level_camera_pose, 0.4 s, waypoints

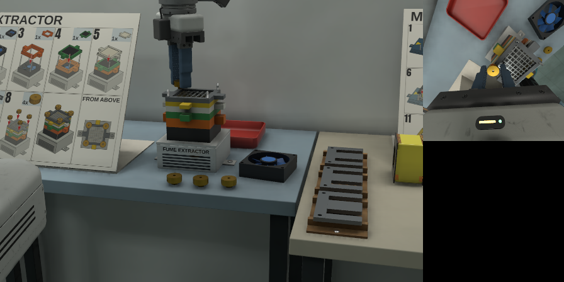R -60 195 1019, 0 100 0, 47 0 -88, 29. Base. Camera 1141, 0 30 96, 100 1 0
R485549505500600500547500412029 B500500500

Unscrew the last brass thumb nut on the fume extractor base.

R485549505500600500547500412000
